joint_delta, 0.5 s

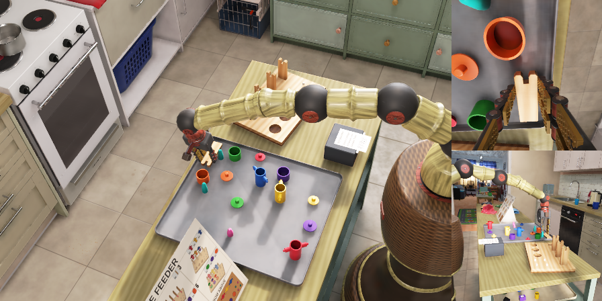R joints 10 62 27 27 -16 68 108, 809 -207 32, -10 -24 -97, 93 -37 0, 36. Torso joints 249. Base. Camera 557 1012 1580, 9 -63 -77, -100 -6 -7

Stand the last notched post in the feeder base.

R482465484533433538289490 B500500500
